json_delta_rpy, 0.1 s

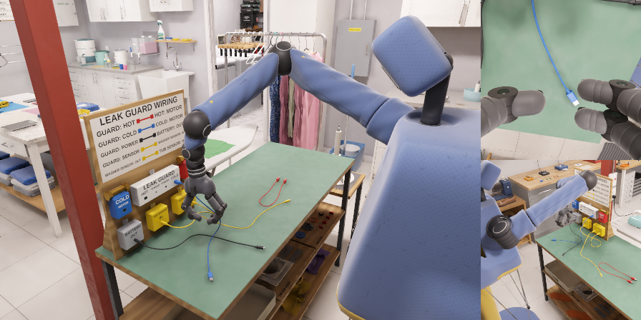R 673 69 171, -11 -1 -99, -96 -25 11, 28, tips 0 -26 159, 15 24 160, -15 25 160. Base. Camera -22 801 843, 54 -74 -40, -81 -58 -2

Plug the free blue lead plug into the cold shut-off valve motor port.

{"arm": {"position": {"x": -9.6, "y": 10.0, "z": -10.7}, "rotation": {"roll": 0.4, "pitch": -1.1, "yaw": 7.6}}}
